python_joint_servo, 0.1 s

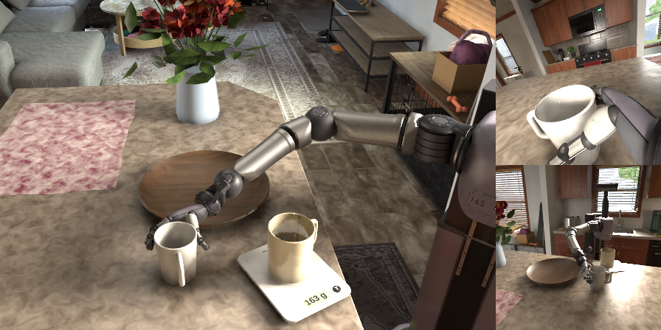R joints 88 77 74 66 -18 -6 5, 620 -498 71, 74 50 -44, 58 -82 4, 81, tips 13 -26 94, 18 103 95, 3 101 99, -11 100 96. Torso joints 779. Camera 1137 114 789, -66 -53 -54, -63 78 1
arm.servo_j([1.540, 1.344, 1.286, 1.160, -0.315, -0.109, 0.088])
arm.gripper.move(0.081)
arm.move_thumb(0.013, -0.026, 0.094)
arm.move_index(0.018, 0.103, 0.095)
arm.move_middle(0.003, 0.101, 0.099)
arm.move_ring(-0.011, 0.100, 0.096)
torso.move(0.779)

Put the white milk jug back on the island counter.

arm.servo_j([1.571, 1.360, 1.259, 1.173, -0.330, -0.115, 0.102])
arm.move_thumb(0.013, -0.024, 0.095)
arm.move_index(0.018, 0.101, 0.097)
arm.move_ring(-0.011, 0.102, 0.095)
